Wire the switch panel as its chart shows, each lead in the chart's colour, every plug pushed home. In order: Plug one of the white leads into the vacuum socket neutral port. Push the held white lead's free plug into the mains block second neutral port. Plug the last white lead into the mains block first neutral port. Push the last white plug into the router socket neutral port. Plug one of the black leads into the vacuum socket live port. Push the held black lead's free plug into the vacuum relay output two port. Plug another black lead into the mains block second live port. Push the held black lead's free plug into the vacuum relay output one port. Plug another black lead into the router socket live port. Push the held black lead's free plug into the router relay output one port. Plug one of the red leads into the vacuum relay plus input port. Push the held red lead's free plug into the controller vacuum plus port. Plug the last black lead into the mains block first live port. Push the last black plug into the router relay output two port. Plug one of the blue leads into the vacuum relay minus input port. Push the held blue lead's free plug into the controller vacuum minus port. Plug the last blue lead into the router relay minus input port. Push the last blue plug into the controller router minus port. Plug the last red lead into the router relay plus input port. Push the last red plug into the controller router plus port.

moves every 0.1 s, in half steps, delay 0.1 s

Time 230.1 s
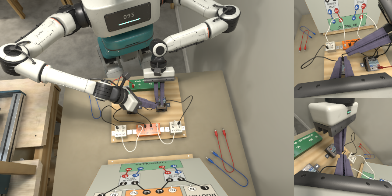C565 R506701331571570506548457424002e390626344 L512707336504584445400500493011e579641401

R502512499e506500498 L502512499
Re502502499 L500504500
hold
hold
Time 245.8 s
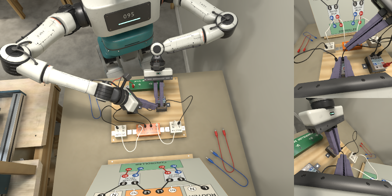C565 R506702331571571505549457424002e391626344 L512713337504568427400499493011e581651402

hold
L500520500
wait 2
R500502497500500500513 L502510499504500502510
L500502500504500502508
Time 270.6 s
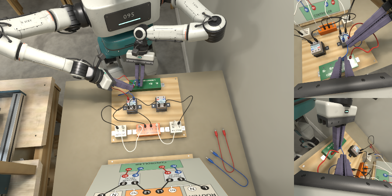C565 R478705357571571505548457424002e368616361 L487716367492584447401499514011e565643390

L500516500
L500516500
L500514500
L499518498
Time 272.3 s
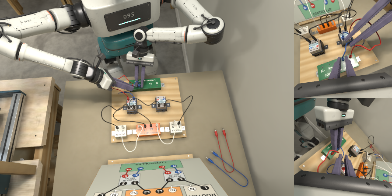C565 R478705357571571505548457424015e368616361 L487719367492584447401500514019e564645390

R497500500
R483490499
R465476496 L500498500
R447462493 L501486507509500498500
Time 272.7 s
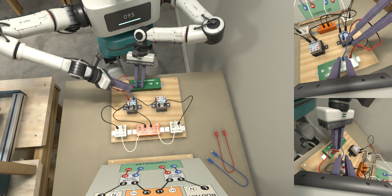C565 R476703357570571505548457424015e365618363 L487719367492584447401499514019e564645390

R435448493 L502472517519500497500
R433434490 L503456521523500496500
R437424486 L503444521523500496500
R446416481 L502424514516500497500
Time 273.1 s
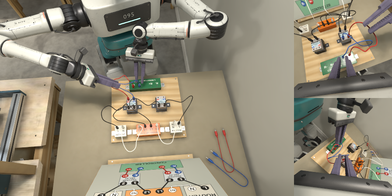C565 R462691355571570505548457424015e346636379 L487711370494591458401500514019e565640391

R453410477 L502404509510500499500
R462414477 L504392507
R469422479 L507390505504500499500
R474440483 L520394493
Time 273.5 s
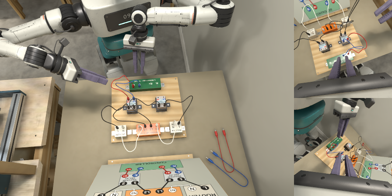C565 R452670349571571505548457424015e343646383 L488687373494593465401499514019e567625396

R482460489 L540404479
R492480494 L561432463
L573458456502500499500
L565478459
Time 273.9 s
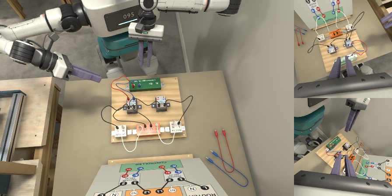C565 R450665348571571505548457424015e343644383 L498672367495594465401499514019e573622402

L546488471
R500500500 L524496485
hold
hold
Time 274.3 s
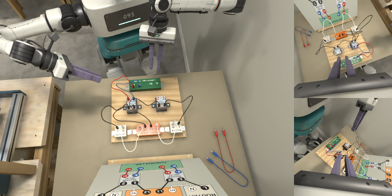C565 R450665348570571505548457424015e343643383 L507669362495594466401500514019e580624407

hold
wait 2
R499500498
R497500497499500498500
R497500497
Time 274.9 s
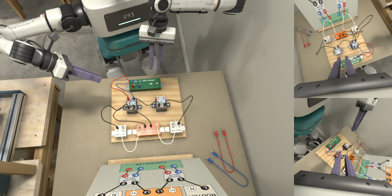C565 R450665347570571505548457424015e343643383 L506669362495594466401500514019e579624407

R496500495496498498500
R498500494496498498500
R498500494495498497500
R496502493495496497500
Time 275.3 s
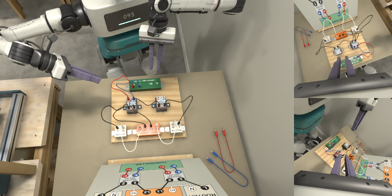C565 R449665347571570504548455425015e343646383 L506669362495594466401500514019e579624407

R498502491495494497500e502518496 Le500500500
R501502492495494497500
R503500492493492495500e504524489
R503504495492492497500e506528489
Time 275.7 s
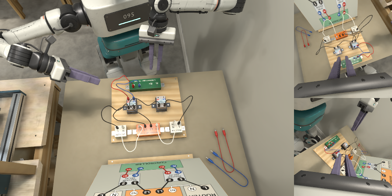C565 R449665345573568504550450429015e344650382 L506669362495594466401500514019e579624407

R507502496492490497500e508526485
R512504495490488498500e511524480
R516502497490486498500e515522474
R519502497489486499500e518520471
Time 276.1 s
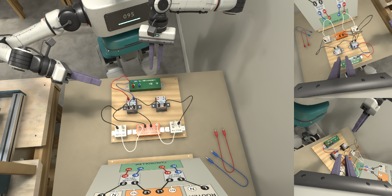C565 R450665344575566505554444437015e346656378 L506669362495594466401500514019e579624407

R520502499487484498500e519518473
R524502500487482501500e521512469
R528504502486480502500e524506463
R531502502483478504500e527500461
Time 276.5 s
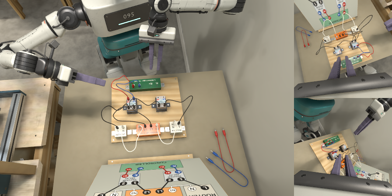C565 R455666344574566509560439449015e350660372 L506669362495594466401500514019e579624407

R530502504481478506500e531496460
R531500505482478507500e530488461
R529504506481478509500e533482461
R530502504478476511500e533476461
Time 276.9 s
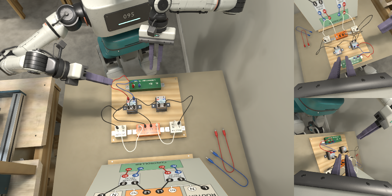C565 R462667344570571512570436468015e357659363 L506669362495594466401500514019e579624407

R527502503478476514500e535468461
R523502502476478515500e531458468
R520504499476480515500e529458472
R515504495476482518500e530454477 Le500498500
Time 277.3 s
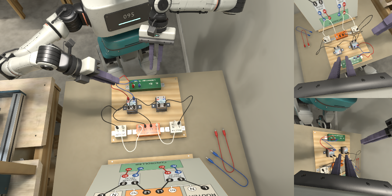C565 R468667345559580510581441495015e366649353 L506669362495594466401500514019e579624407

R510502494475482519500e528448481 L500500500
R506500489475484519500e529446485
R502500487476486521500e523446490
R497498484476488521500e524444495
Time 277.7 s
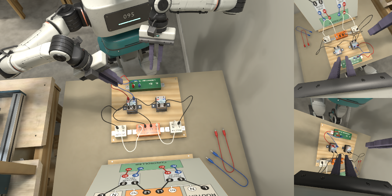C565 R470668344547588502587453514015e371641350 L506669362495594466401500514019e579624407

R494496481476490521500e521442500
R492494478477490520500e521446503
R489492478480492520500e518450506
R486490478482496519500e515454508
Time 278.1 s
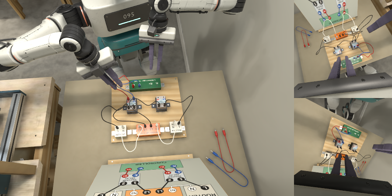C565 R469667340533594489591471529015e376629350 L506669362495594466401500514019e579624407

R484490479480496517500e512456511
R484490479482496516500e510460512
R484488482486498515500e509466511
R486488483489500512500e509472511
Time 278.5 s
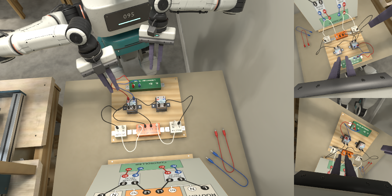C565 R465665334520595476593490535015e379617353 L506669362495594466401500514019e579624407

R488490486489500509500e506476510
R490492488491500508500e505480509
R492494491494500505500e505486506
R496496495495500504500e503492503
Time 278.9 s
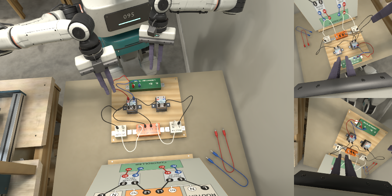C565 R463663331513594469593498536015e380613355 L506669362495594466401500514019e579624407

Re501496502
hold
R500500500
hold
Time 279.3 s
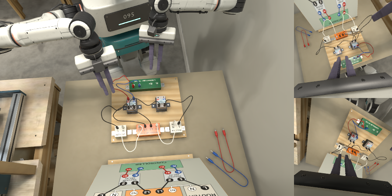C565 R462662331512594468593500536015e380613355 L506669362495594466401500514019e579624407

hold
B500500495
B500500484
B500500469
R497500500 L497500500 B500500455
B500500443
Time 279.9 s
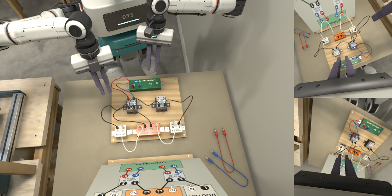C565 R455662331510594467596500530015e373613363 L501669360493594466402500520019e575624397

R497500500 B500500435
B500500430
B500500428
B500500429
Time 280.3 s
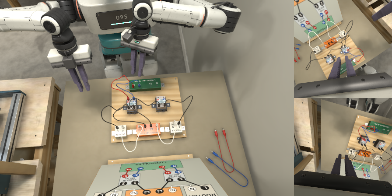C565 R435662335504594466599500513015e360613378 L485669355487594468407500537019e566624381

B500500434
B500500441
L500500500 B500500452
B500500464
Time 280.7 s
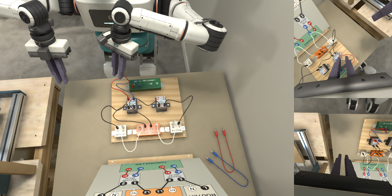C565 R412662344498594466600500492015e348613401 L466669353481594471416500555019e551624362

B500500479
R503500500
R504500499 L503500500
hold
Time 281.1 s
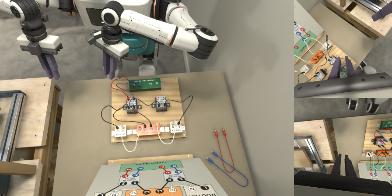C565 R405662348495594466599500485015e345613409 L459669353479594473421500561019e544624356

hold
hold
L524502488502492499505
L550504475502484496500
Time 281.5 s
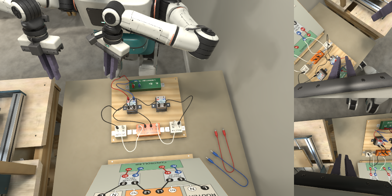C565 R406662348495594466599500485015e346613409 L459669353479594473421500561019e545624356

L578508462502478493500
L598510452502472493500
L610510447501466492500
L616508444499464490500
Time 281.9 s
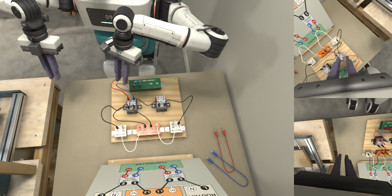C565 R406662348495594466599500485015e346613409 L475671346487595471412502547024e556627360

L615508443498464491500e565514536
L615510443498466491500e558514537
L615510443495466491500e553516536
L615510443495466491500e547516536
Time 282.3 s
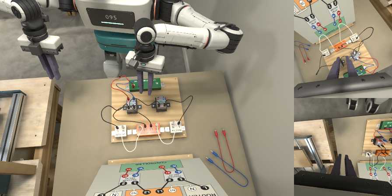C565 R406662348495594466599500485015e346613409 L500673334500595469403508523024e570631367

L615508443493464492500
L615506443492464491500
L613508444491466492500
L612510443491468492500
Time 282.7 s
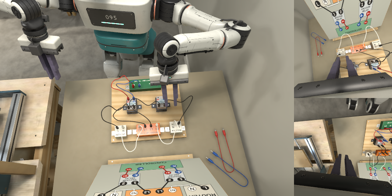C565 R406662348495594466599500485015e346613409 L525675322514593467401514496024e580635375

L612516440488468492500
L607524437486468493500
L601534434485472495500
L596542430483474496500
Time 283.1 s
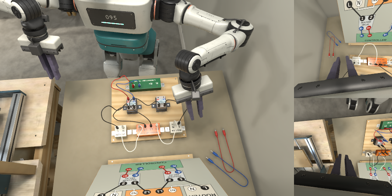C565 R406662348495594466599500485015e346613409 L552680307528589465407517468024e586640381

L587550427483478499500e508514509
L578560425483480499500
L574564423482482500500
L569568424482484500500
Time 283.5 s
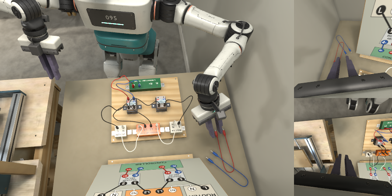C565 R406662348495594466599500485015e346613409 L572692292535585461414513451024e587644382

L569568424482484500500
L568568423482484500500
L565566425483486502500
L559560433483488502500
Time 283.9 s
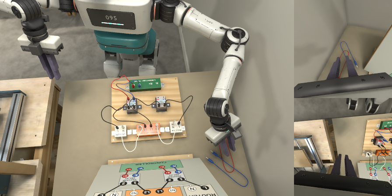C565 R406662348495594466599500485015e346613409 L588707276541580456421507439024e583650376

L544546446486490502500
L528532462489494502500
L512514477493498501500
hold
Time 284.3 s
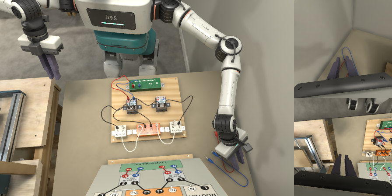C565 R406662348495594466599500485015e346613409 L597715267543577453425501433024e579653373

hold
L497500500
L500504497500500500497
L506518492
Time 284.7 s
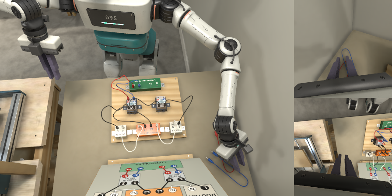C565 R406662348495594466599500485015e346613409 L597716266543577452425500433024e579654372

L512532484
L514542480
L514542480497502500497
L512536484499502498496
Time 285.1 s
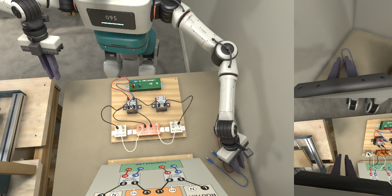C565 R406662348495594466599500485015e346613409 L600722263543577453426500433021e575656369

L511528488
L505522490
L505516496
L502512499
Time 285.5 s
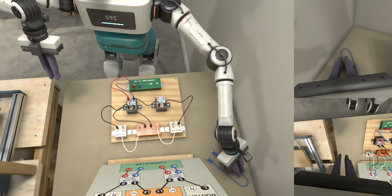C565 R406662348495594466599500485015e346613409 L602729260543577452425500434017e571660366

L502508499
hold
hold
L502504499500500500497
hold
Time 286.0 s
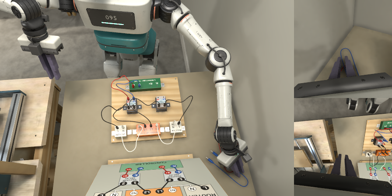C565 R406662348495594466599500485015e346613409 L602730260543576452425500434016e571661366

hold
L502504499500500500497
hold
L502504499500498500497
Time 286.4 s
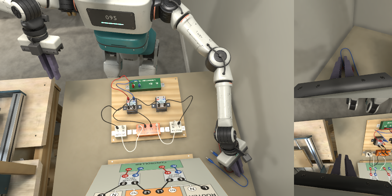C565 R406662348495594466599500485015e346613409 L602730260543576451425500434011e571661366

hold
L500504500500500500497
hold
hold
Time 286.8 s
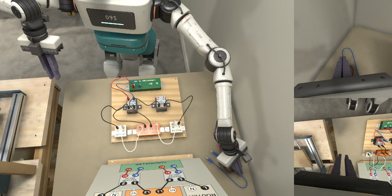C565 R406662348495594466599500485015e346613409 L602730260543576452425500433002e571661366

hold
hold
L500504500500500500506
hold
hold
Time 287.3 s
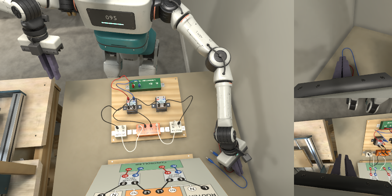C565 R406662348495594466599500485015e346613409 L602730260543576451425500434002e571661366

L500504500501500502500
hold
hold
R521504500497498500500 L498496501
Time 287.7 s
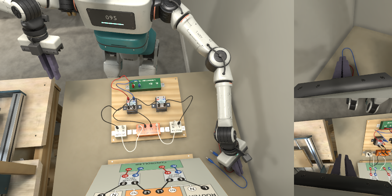C565 R406662348495594466599500485015e346613409 L602730260543576452425500434002e571661366

R547508502497496500500 L498484504
R566510503496496501500 L497466505498500504500
R578512504494494500500e541474465 L492456509497498508500
R582514503493494498500e546472465 L486444512498498513500
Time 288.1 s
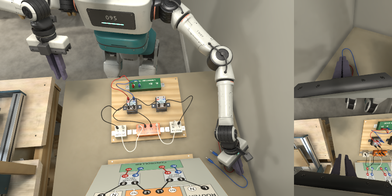C565 R416664348495593463599500488015e353609403 L601725261541577451425498433002e574658368

R582514503493494498500e551476464 L482430513496498517500
R583514505494492500500e555480463 L480418517496498520500
R583514505494492500500e559480465 L477408522494496524500
R582514503493494498500e562482468 L471394525495494528500
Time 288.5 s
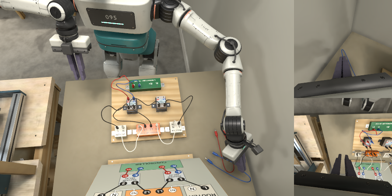C565 R432667349497591459600500492015e362605397 L598712264534579449427488433002e580652373

R582512503493494498500e566484469 L467384532496494530500
R583512505493492498500e569486472 L462376538496492532500
R583514505493492498500 L458374547498490534500
R582514503493494501500 L455374555500490534500
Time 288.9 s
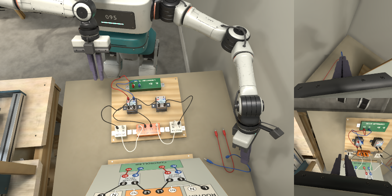C565 R453670350500589454600499498015e381601389 L590683272517583447437467429002e587643381

R582512503493494501500 L452376560503490531500
R583512505494492500500 L447382567506488529500
R582514503493492498540 L444386573509488526500
R581514504493494498540 L438394578512490524500
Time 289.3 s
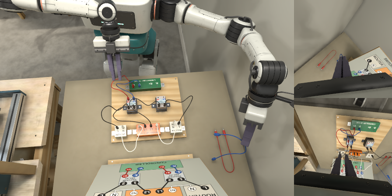C565 R471673351501587450600500503015e398600385 L579657286502586449452456424002e587636384

R578512504493494501540e577498500 L432402583516492521500
R565510502494494500540 L425412584517498520500
R547508502496496498521 L415420585517504517500e480448496
R524504500 L406430581519510516500e482440507
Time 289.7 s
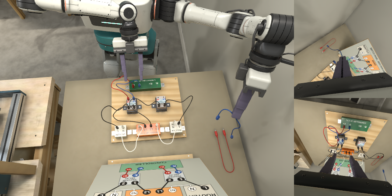C565 R486676352503584446600500506055e412600385 L564636303490590458461457418002e584627383

L399440579517516517500e482438510
L393450575516524518500e484442519
L387456569514528519500e483454514
L379464562510534523500e484472500
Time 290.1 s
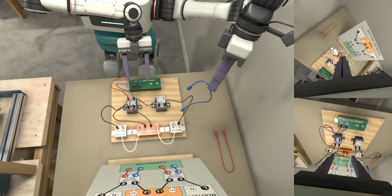C565 R488676352504584446600500507070e413600385 L542624320475592470455462419002e581615386

L374472556507540526500
L377478548502542527500
L385482541497540527500
L397488534494536526500
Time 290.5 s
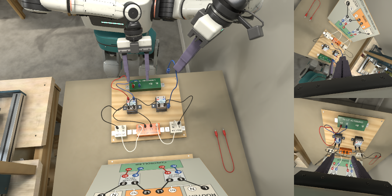C565 R488676352504584446600500507070e413600385 L516618331452586483441454434002e578615383

L409490529494532524500
L422492523494526521500e498510491
L433494518493522519500
L449494515493518517500
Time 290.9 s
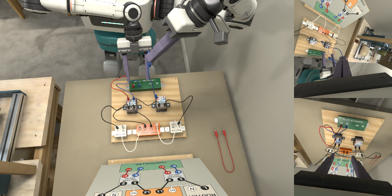C565 R488676352504584446600500507070e413600385 L497616337437577491436442450002e578617381

L461496510496514514500
L472496508498508510500
L483498504498504504500
L491498502498502501500
